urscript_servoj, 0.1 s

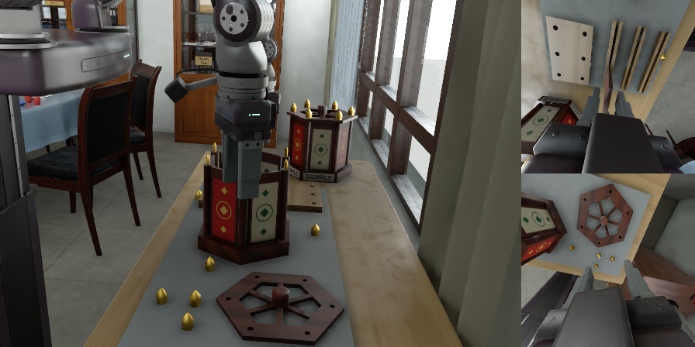R joints 14 38 17 104 0 21 -40, 432 -281 234, 1 0 -100, 44 -90 0, 58. L joints 12 37 43 83 1 17 -102, 422 262 154, 0 0 -100, -100 -1 0, 30. Torso joints 946. Base. Camera 497 -927 471, -5 94 -32, 100 7 4
servoj([0.2460, 0.6627, 0.2947, 1.8100, 0.0072, 0.3641, -0.7051]) # right
rq_move(98) # right
servoj([0.2035, 0.6531, 0.7487, 1.4538, 0.0093, 0.2897, -1.7769]) # left
rq_move(173) # left
set_torso([0.946])
set_base([0.000, 0.000, 0.0000])

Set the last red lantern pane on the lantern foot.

servoj([0.2466, 0.6617, 0.2952, 1.8113, 0.0075, 0.3631, -0.7059]) # right
servoj([0.2025, 0.7159, 0.7586, 1.4125, 0.0099, 0.2526, -1.7766]) # left
set_base([0.000, 0.000, 0.0004])
